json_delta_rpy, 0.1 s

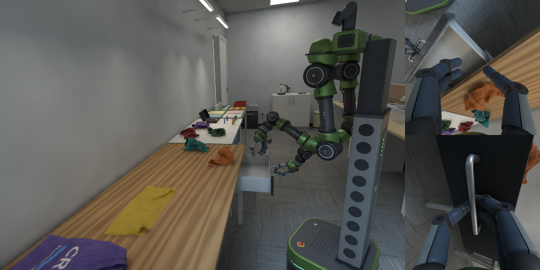R 395 26 682, 79 48 -38, 32 20 93, 0, tips 0 -4 144, 12 5 145, -12 3 146. L 395 283 901, 20 1 -98, 31 95 7, 38, tips 0 28 145, 12 -27 147, -12 -27 147. Base. Camera -323 1438 1411, 69 -67 -27, -70 -71 -6

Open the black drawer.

{"right": {"position": {"x": -2.4, "y": -1.5, "z": 0.0}}, "left": {"grip": 0.31}}
